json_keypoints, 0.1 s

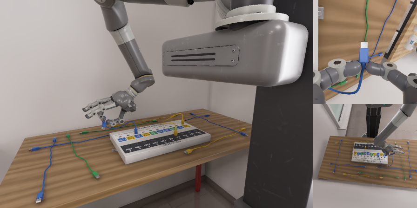R 575 211 138, 18 69 -70, -18 72 67, 7, tips 0 -18 159, 30 96 176, 0 12 160, -30 96 176. Base. Camera -217 405 404, 83 -50 -23, -52 -85 -1
{"arm": {"points": [553.5, 127.9, 221.2, 577.3, 201.6, 128.5, 572.5, 220.9, 146.5], "thumb": [0.0, -18.1, 159.0], "index": [30.3, 95.8, 176.2], "middle": [0.0, 12.0, 160.5], "ring": [-30.3, 96.1, 175.8]}, "base": [0.0, 0.0, 0.000]}

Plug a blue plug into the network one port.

{"arm": {"points": [540.2, 110.1, 208.7, 583.2, 192.1, 131.7, 576.6, 205.5, 144.9], "thumb": [0.0, 0.9, 145.8], "index": [30.3, 96.1, 176.1], "middle": [0.0, -15.0, 141.4], "ring": [-30.3, 95.5, 176.2]}}
